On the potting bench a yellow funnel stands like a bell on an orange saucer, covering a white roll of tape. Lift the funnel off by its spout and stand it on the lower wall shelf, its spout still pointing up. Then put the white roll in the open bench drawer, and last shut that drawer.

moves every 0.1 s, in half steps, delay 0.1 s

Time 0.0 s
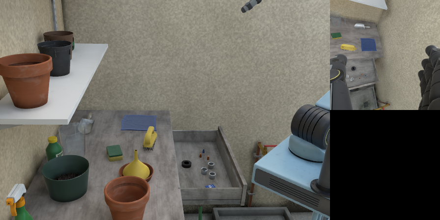C523 R591529631428556541524464590152t500408676i530590678m500590678r470590678e728564580

hold
R491510495t500503500i500497500m500497500r500497500
R475524488498498499500t500507500i500493500m500493500r500493500
R455544478499494497500t500510500i500490500m500490500r500490500
R438562472497492497500t500510500i500489500m500489500r500489500e489502517
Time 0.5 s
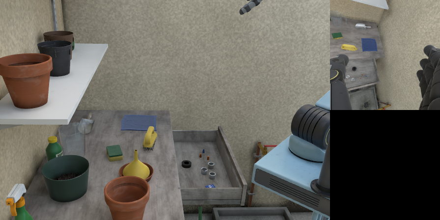C523 R588532629428556540523464591149t500413677i530585679m500585679r470585679e727564581

R428574466497492497500t500509499i500490499m500490499r500490499e485498518
R423578462497492497500t500508499i500490499m500490499r500490499e481496521
R421578461497490497500t500507500i500490500m500490500r500490500e478496524
R423580462497490497500t500506500i500489500m500489500r500489500e474494524
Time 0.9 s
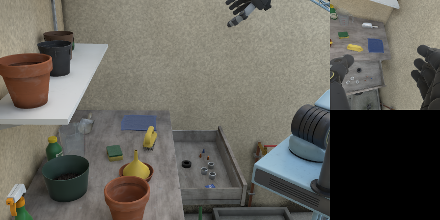C523 R573547622427559535517465592125t500423676i530571678m500571678r470571678e724564584

R423580460497490497500t500507500i500489500m500489500r500489500e469490525
R421578459497490497500t500508500i500488500m500488500r500488500e464486527
R421578461496490499500t500509499i500488500m500488500r500488500e459484527
R421578459496490499500t500509499i500488500m500488500r500488500e456480526
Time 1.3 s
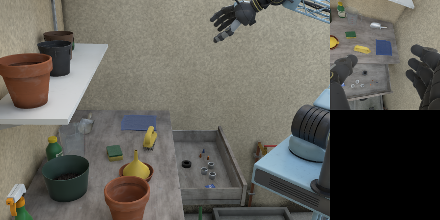C523 R557564614426561529510467594104t500431676i530558678m500558678r470558678e718561589

R422578457497490497500t500509500i500488500m500488500r500488500
R422578453497490497500t500510500i500488500m500488500r500488500
R422578453495490496500t500510500i500488500m500488500r500488500e439472524
R424576453495490496500t500511500i500488500m500488500r500488500e435468520
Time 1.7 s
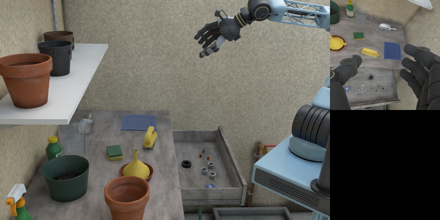C523 R541580605426563522502469595080t500441676i530544678m500544678r470544678e708557595

R423574449497490497500t500510500i500495500m500495500r500495500e429466518
R422572446496490499500t500511500i500495500m500495500r500495500e424466518
R425572445496490499500t500511500i500497500m500497500r500497500e419466516
R425570443497490497500t500512500e413466514
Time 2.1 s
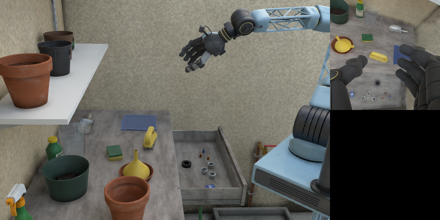C523 R525595595426566515495472596060t500453676i530536678m500536678r470536678e693550598

R428570438497488497500t500501500i500499500m500499500r500499500e408466510
R427566433495488496500t500508498i500494499m500494499r500494499e404466506
R431564428495488496500t500502500i500499500m500499500r500499500e400466504
R433560425495488496500t500505500e397470501
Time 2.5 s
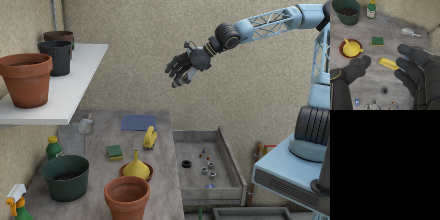C523 R510610582427568508487475596048t500460675i530532678m500532678r470532678e675542601

R435556419495488496500t500503500i500499500m500499500r500499500e398472497
R439552414495488496500t500512498i500495499m500495499r500495499e398478493
R442552416497488497500t500502500i500501500m500501500r500501500e398482493
R447554420497488497500e400486492
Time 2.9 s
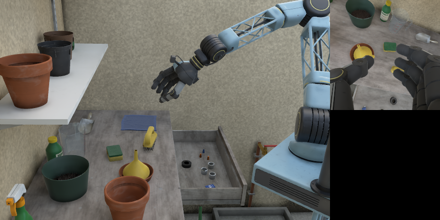C523 R496623563429571499477479595038t500468675i530529677m500529677r470529677e648536600

R449558427495488496500e400492492
R450562434495490496500e401500494
R451566438497490497500
R453572443497490497500
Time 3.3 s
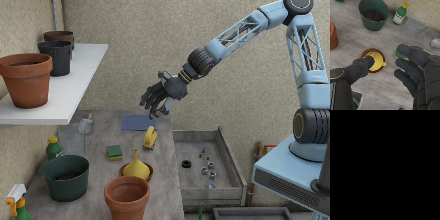C523 R487634550431572492470482594044t500466676i530532678m500532678r470532678e633535599

R456578449497492497500
R460574459498494499500e410544521
R467566468498494499500e425552527
R477552481
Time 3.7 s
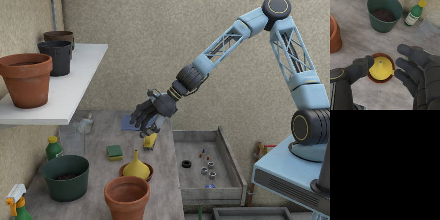C523 R478651540434574487464484592044t500465676i530533678m500533678r470533678e610543603

R483540487
R492522493500500500500
R497506497
hold
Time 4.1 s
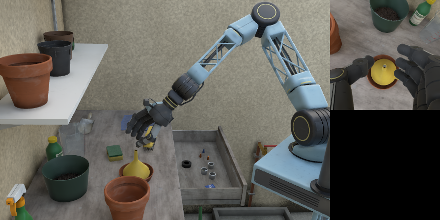C523 R476656538434574486463485592044t500465676i530533678m500533678r470533678e604548605

hold
R497516503t500501500i500499500m500499500r500499500
R495536507t500504500i500496500m500496500r500496500
R495556509501500498500e473550532
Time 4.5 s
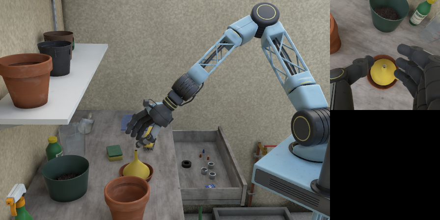C523 R475658538434574486463485592043t500466676i530532678m500532678r470532678e604549605

R494564510t500504500i500496500m500496500r500496500
R496562509t500504500i500496500m500496500r500496500
R498556510t500499500i500501500m500501500r500501500
R500542506t500507498i500497499m500497499r500497499
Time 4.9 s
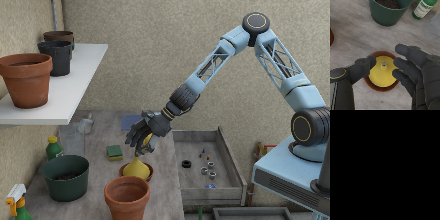C523 R474672540435574486463485592034t500470675i530527678m500527678r470527678e597562613

R500532506t500501500i500499500m500499500r500499500
R501518503i500499500m500499500r500499500
Rt500510497i500495499m500495499r500495499
Rt500520493i500489497m500489497r500489497
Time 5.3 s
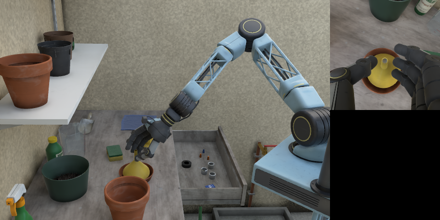C523 R474676541434574486463485592031t500472675i530527678m500527678r470527678e596566615

Rt500500501i500499501m500499501r500499501
Rt500499502i500500501m500500501r500500501
Rt500491504m500504502
R503500499i500497501r500497501
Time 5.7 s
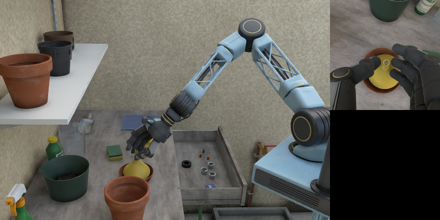C523 R474676541434574486463485592021t500479674i530522677m500523678r470522677e596566615

R504500500
R504502500i500496500r500496500
Ri500495500r500495500
Ri500495500r500495500
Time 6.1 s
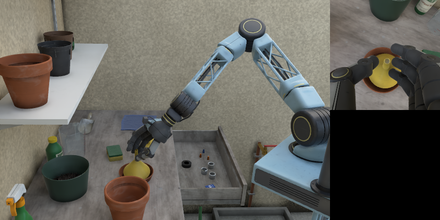C523 R475677541434574486463485592026t500475676i530519678m500524678r470519678e596567616

Ri500495500r500495500
Ri500499500m500499500r500499500
R500502500t500503499i500499499m500497499r500499499
R500498500t500501500i500498500m500498500r500498500e501504503
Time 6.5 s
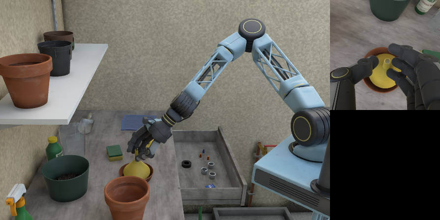C523 R475677541434574486463485592026t500475676i530515678m500524678r470515678e596567616

R500478500t500504500i500497500m500496500r500497500e509484493
R502452501m500496500e519454477
R501422498t500504500m500495500e532418455
R501402498t500504500m500495500e543398437
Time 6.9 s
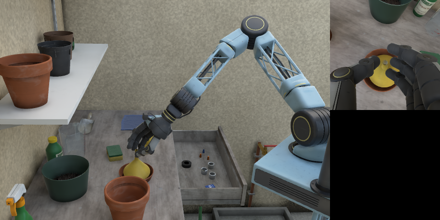C523 R475671541434574486463485592018t500478675i530512678m500520678r470512678e598563614

R500388496t500504500m500495500e551390428
R500382496498500499500t500504500m500495500e556404434
R499380491496498500500t500504500m500496500e556436460
R497382490496498500500t500499500m500501500e554474493
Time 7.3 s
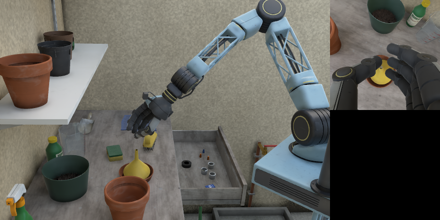C523 R475645540434574485463485592007t500483675i530512678m500514678r470512678e611540599

R497382490494500500500t500502499i500498499m500499499r500498499
R497384490492500499500t500500501i500500501m500499500r500500501
R498384489494498500500t500500501i500499500m500499500r500499500
R498384489494498500500t500502500i500499500m500499500r500499500
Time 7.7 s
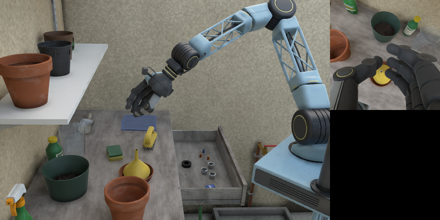C523 R475623538435574482463489592006t500483675i530512678m500513678r470512678e617540601

R496382488493498502500t500507497i500497498m500497499r500497498e515512517
R496382488491500501500t500501500i500501500m500501500r500501500e511508511
R497384490494500500500t500502500i500500499m500499500r500500499e504504506
R496384488494498500500t500503499i500499500m500499500r500499500e497502501
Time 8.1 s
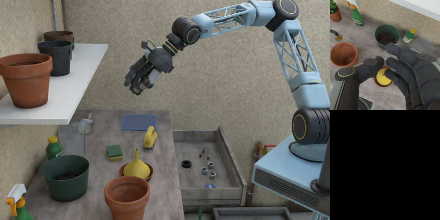C523 R474599535435573479462493592002t500486675i530510677m500512677r470510677e621542605

R492384486494498500500t500505498i500497499m500497499r500497499e491498496
R488384487494500500500t500499501i500502501m500500501r500502501e484496492
R470390488494500500500m500501501e465494484
R447402486493500502500i500503501r500503501e443494476
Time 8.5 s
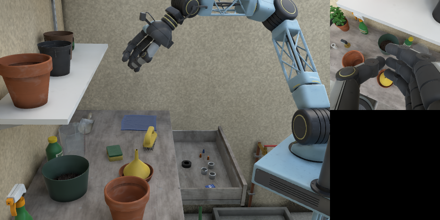C523 R472575533435572475462497592000t500488675i530510677m500511678r470510677e619542604

R417430487e420498469
R397458488497500501500e402506464
R384482490e394514463
R381498493e392522463
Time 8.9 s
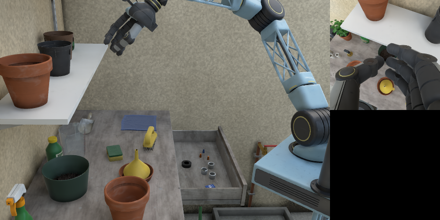C523 R455562530435571473461500592003t500486676i530512678m500512678r470512678e604542598

R380508494e393526461
R380512494e394532457
R382512495e396536452
R386512495e401538447
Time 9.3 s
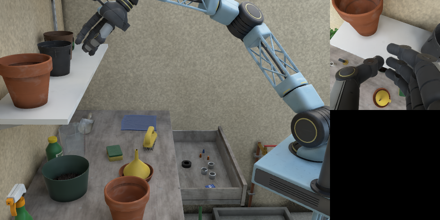C523 R431563529436571472461500592003t500486676i530512678m500512678r470512678e581547590

R399516495e412536449
R416522496e430534458
R442528499e455526476
R468532500e477520493
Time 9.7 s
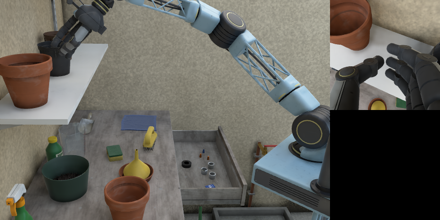C523 R412567528436571472461500592003t500486676i530512678m500512678r470512678e562555580

R486522503e493510502
Re499504502
hold
hold
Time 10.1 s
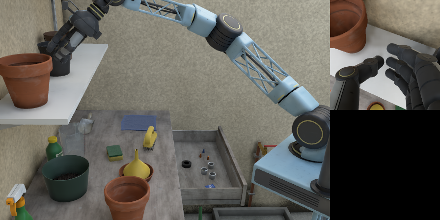C523 R409570528435571473461500592003t500486676i530512678m500512678r470512678e559558579

R523506502t500498500i500502500m500502500r500502500
R547514505t500495500i500505500m500505500r500505500
R579522511502500501500t500491500i500508500m500508500r500508500
R597528516503500499500t500489500i500511500m500511500r500511500
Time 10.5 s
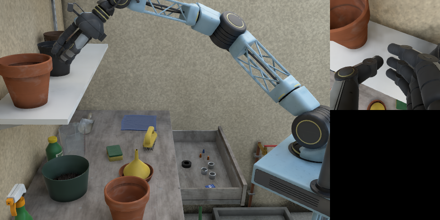C523 R415572528434571473462499592008t500484676i530515678m500515678r470515678e564556582

R606536513504500500500t500490500i500510500m500510500r500510500
R608540514t500493500e603464550
R607550511505498498500
R604558514
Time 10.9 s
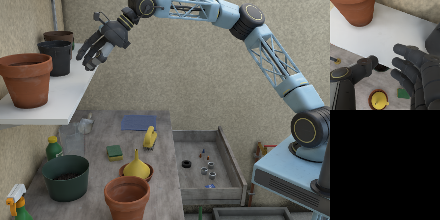C523 R436580531434571476462496593029t500473676i530525678m500525678r470525678e584549594

R596570513505500498500
R587578514505500498500
R578586509505500498500e566486517
R567596509505500498500e556486511
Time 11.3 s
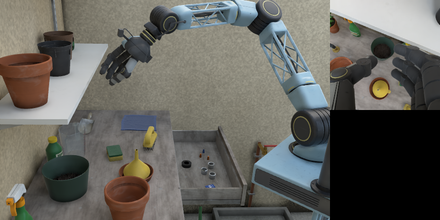C523 R455594534434572479462493592030t500472676i530526678m500526678r470526678e602544600

R557604509507500498500e542486503
R547608507507500498500e525488497
R538612506505500498500e513484488
R534612507505500498500
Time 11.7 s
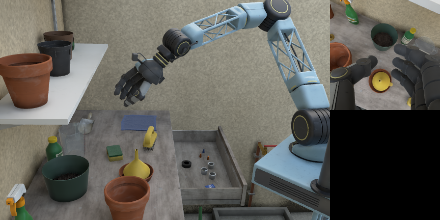C523 R466616535434573482463489592030t500472676i530526678m500526678r470526678e612541601

R532614506507500498500
R529614507
R523606507504500500500
R520598510
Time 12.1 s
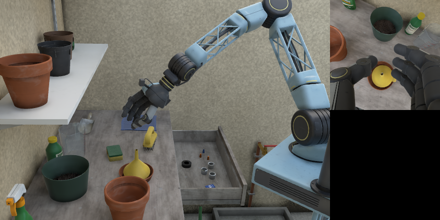C523 R473639537434574485463486592030t500472676i530526678m500526678r470526678e611537596

R513590511
R506582513503502499500
R501566513
R502548507
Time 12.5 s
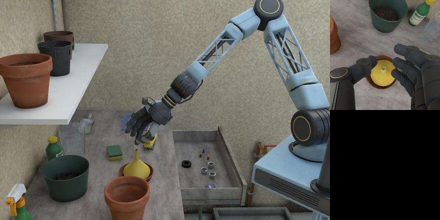C523 R475659539434574486463484592030t500472676i530526678m500526678r470526678e602542598

R501528503500500500500
R501512503
Re502508507
hold
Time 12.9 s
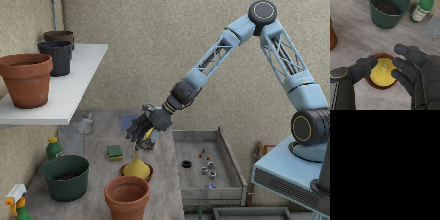C523 R475662540434574486463484592030t500472676i530526678m500526678r470526678e601546602

hold
hold
hold
R501518503
R502540505502500501500
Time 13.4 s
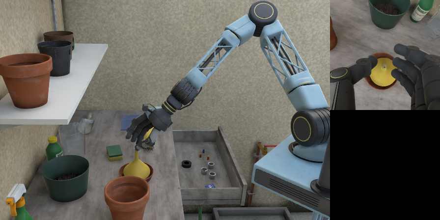C523 R475662540434574486463484592030t500472676i530526678m500526678r470526678e601547602

R503558510
R502560511e482572553
R503552510e485564544
R502538507e488546530
